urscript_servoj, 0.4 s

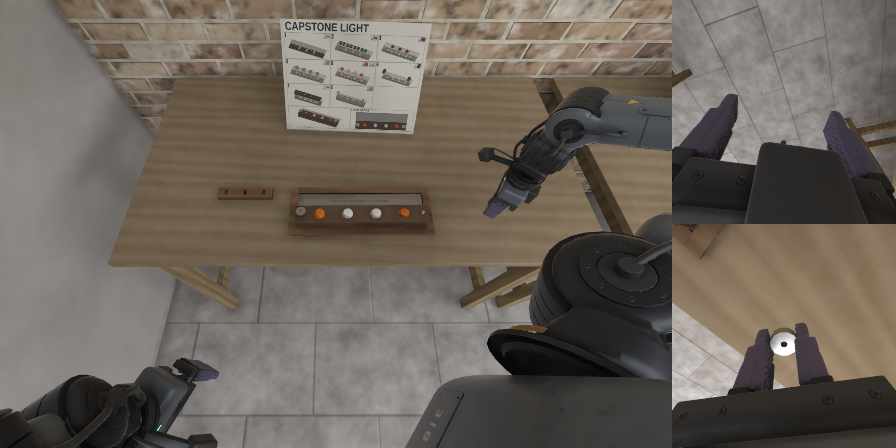R joints 66 128 -97 124 -61 -3 -101, 115 -579 937, 0 -1 -100, 10 -99 1, 26. L joints 141 21 -132 134 -45 22 -155, 340 121 1077, 0 0 -100, 20 -98 0, 94. Torso joints 451. Base. Head -52 63. Camera 199 -50 1564, 28 -36 -89, -79 -62 0
servoj([1.1567, 2.2300, -1.6887, 2.1697, -1.0596, -0.0438, -1.7590]) # right
rq_move(185) # right
servoj([2.4625, 0.3689, -2.3047, 2.3426, -0.7804, 0.3836, -2.6993]) # left
rq_move(0) # left
set_torso([0.451])
set_base([0.000, 0.000, 0.0000])
set_head([-0.9058, 1.1001])

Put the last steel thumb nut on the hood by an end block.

servoj([1.1471, 1.9906, -1.5557, 2.2262, -1.1678, -0.0859, -1.8707]) # right
rq_move(254) # right
servoj([2.4617, 0.3692, -2.3050, 2.3431, -0.7797, 0.3822, -2.6992]) # left
set_base([0.000, 0.000, -0.0003])
set_head([-0.9037, 1.1001])
